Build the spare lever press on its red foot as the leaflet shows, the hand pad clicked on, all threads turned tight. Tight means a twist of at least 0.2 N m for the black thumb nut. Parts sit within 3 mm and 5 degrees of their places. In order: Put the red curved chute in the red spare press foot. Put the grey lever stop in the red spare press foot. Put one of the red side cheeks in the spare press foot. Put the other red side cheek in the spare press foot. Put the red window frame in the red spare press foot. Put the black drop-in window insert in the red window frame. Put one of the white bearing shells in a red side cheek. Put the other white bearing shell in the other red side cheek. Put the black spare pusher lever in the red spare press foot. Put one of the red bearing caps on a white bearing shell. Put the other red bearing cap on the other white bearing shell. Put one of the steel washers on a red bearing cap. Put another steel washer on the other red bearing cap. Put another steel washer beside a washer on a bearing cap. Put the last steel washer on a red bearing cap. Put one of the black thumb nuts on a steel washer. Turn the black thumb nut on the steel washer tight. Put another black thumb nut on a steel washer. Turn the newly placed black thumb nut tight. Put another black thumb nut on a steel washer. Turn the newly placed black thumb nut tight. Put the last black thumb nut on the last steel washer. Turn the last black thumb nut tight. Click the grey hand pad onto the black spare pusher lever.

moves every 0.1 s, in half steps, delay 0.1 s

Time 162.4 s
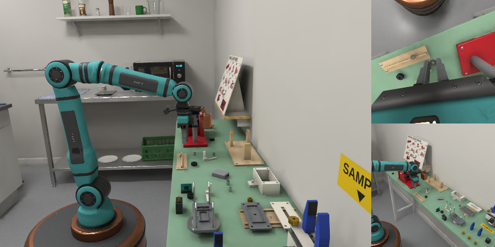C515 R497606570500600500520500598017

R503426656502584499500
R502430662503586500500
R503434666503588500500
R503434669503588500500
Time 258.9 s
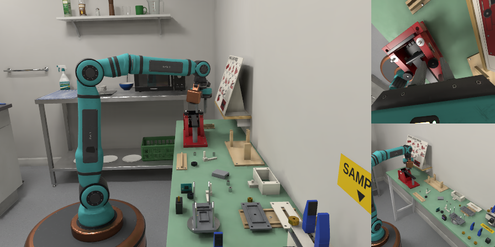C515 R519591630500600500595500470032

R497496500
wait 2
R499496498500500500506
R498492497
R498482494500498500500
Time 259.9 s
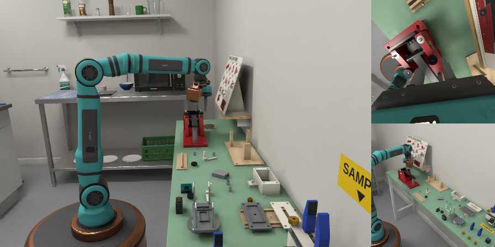C515 R519587628500600500596500473038

R482482381500438500500
R478498356500426500500
R476512343500418500500
R475520335500412500500
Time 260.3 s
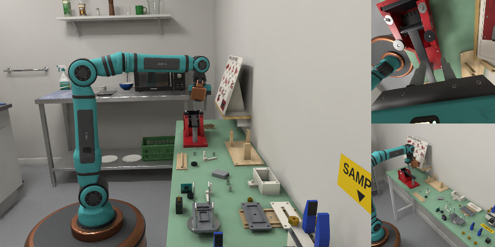C515 R517584612500600500600500502038

R474526331499410498500
R475528328499410498500
R475528328499410498500
R473528329497410500500
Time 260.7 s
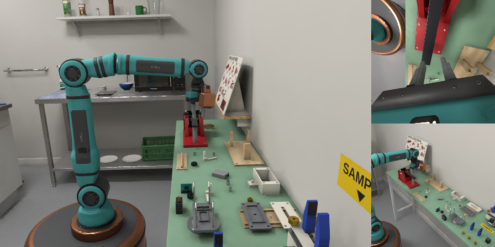C515 R513588587500600501588500548038

R474528331497410500500
R474530331497410500500
R476532333499410498500
R476540340499414498500
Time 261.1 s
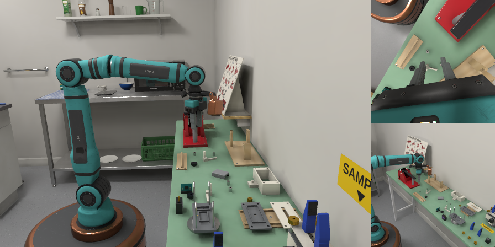C515 R510593557500600501550499587038

R477548351497422500500
R481558379497436500500
R485564408497452500500
R491560442497468500500
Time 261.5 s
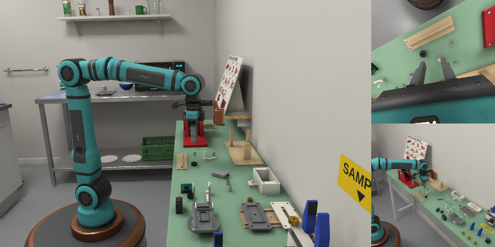C515 R507600537500600501515499599038

R495550466
R496534485
R496520495
hold
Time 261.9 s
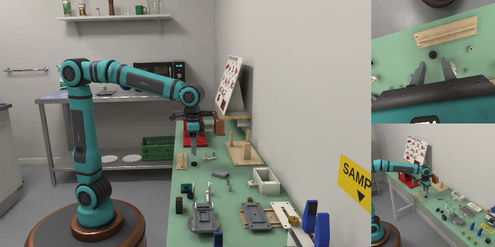C515 R506608529500600500501500600038

R498502501
hold
hold
hold
hold
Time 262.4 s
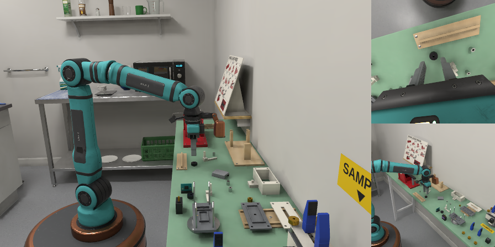C515 R506610529500600500501500600038

R500500503
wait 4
R498508501
R500522503
R500544503
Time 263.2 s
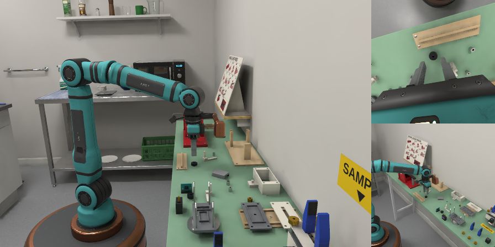C515 R506611529500600500501500600038

R500560503
R500558503
R498546501
R498528501
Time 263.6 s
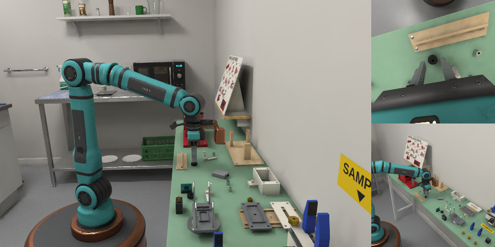C515 R506618530500600500501500600038

hold
hold
hold
hold
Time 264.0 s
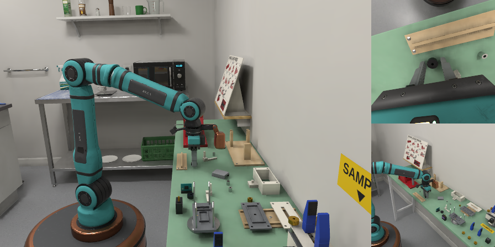C515 R506622530500600500501500600038

R498498501500498500462
hold
hold
hold
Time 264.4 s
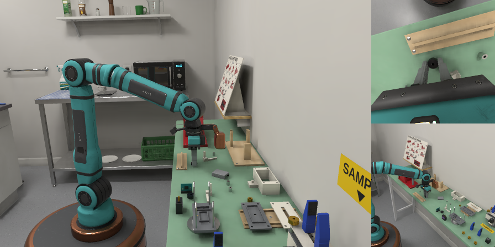C515 R506622530500600500500500600025

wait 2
R497496500
R498492501
R498480501
R500464503
R499440508500494500500
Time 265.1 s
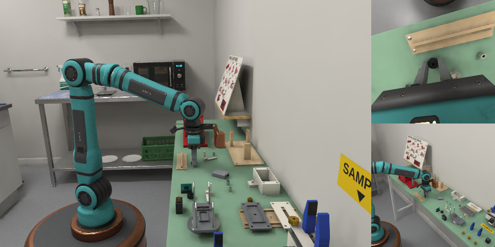C515 R506620530500600500500500600025

R498418517500486500500
R495400534500472500500
R494392552500456500500
R495398572500438500500
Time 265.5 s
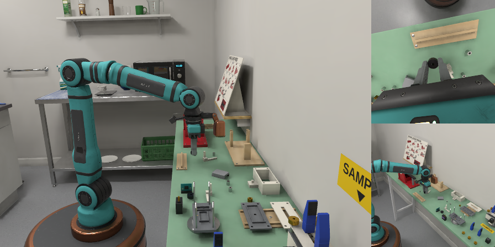C515 R506606534500600500488500599025

R492414589500424500500
R494436600501414502500
R491452607501408502500
R491466610503404500500
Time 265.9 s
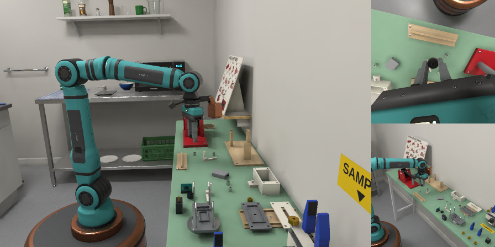C515 R505595548500600499447501585025

R492472612503404500500
R490474613503404500500
R490476613501404502500
R490476613501402502500
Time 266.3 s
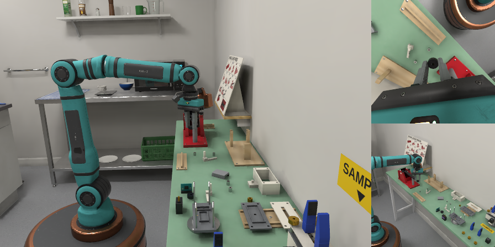C515 R504591563500600499415500552025

R492476612501402502500
R492476612503402500500
R490476613503404500500
R490476613502404499500
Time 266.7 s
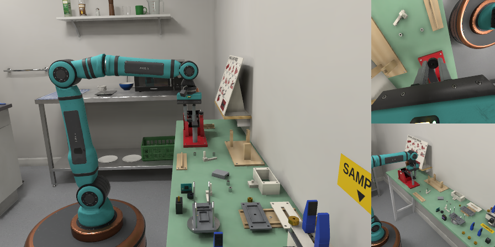C515 R503587583500600499400500496025

R492476614500404500500
R493478613500402500500
R492478612501402502500
R492478612501402502500
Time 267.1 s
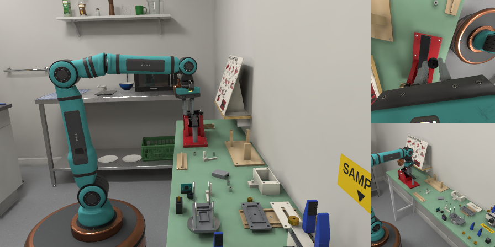C515 R502583600500600499416500446025

R490476613501402502500
R490476613501402502500
R490476613501404502500
R492478612501404502500
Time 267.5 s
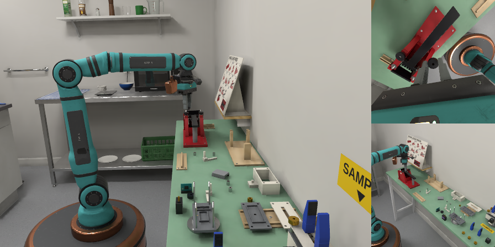C515 R501580618500600499455499411025

R491480610503404500500
R493490606502408499500
R491500600502414499500
R492518582500428500500
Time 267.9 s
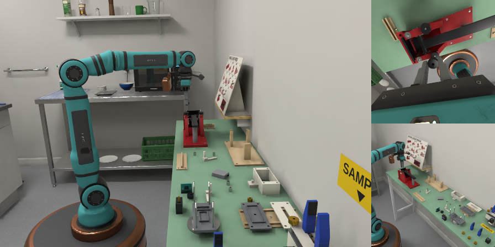C515 R500578635500600500504500400025

R493534563500444500500
R496542541501464502500
R495540524501478502500
R496528511
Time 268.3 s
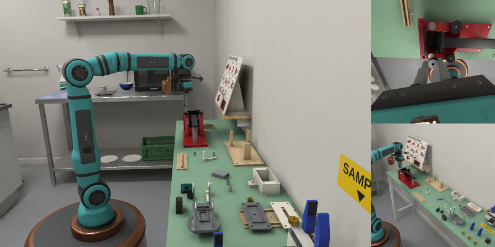C515 R499583643500600499528500404025

R495516504
R497508500
hold
hold
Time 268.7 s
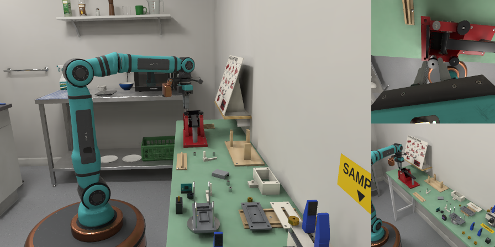C515 R499586644499600500531500405025

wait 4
R498496497
hold
hold
R496502498
R496508498
R496512498
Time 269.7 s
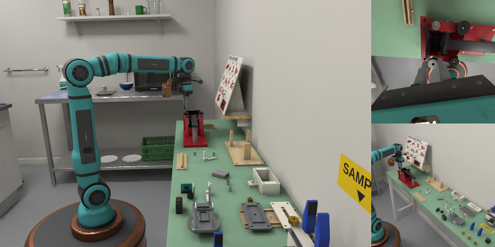C515 R499587644499600500531500405025

R498514497
R498514497
R498514497
hold
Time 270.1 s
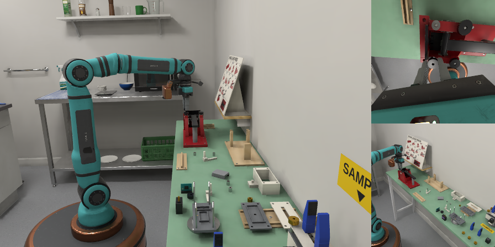C515 R499590643499600500531500405025

R497504500
hold
hold
R499500498500544497500
R499500498499588498500
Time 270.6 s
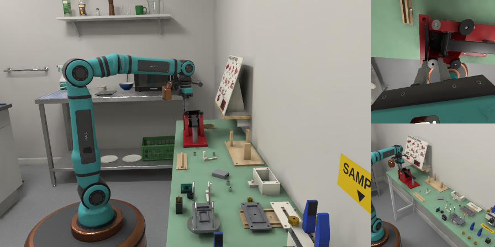C515 R499590644499600500530500405025

R499500498499624498500
R499500498500638500500
R499500498500642500500
R499500498500644500500
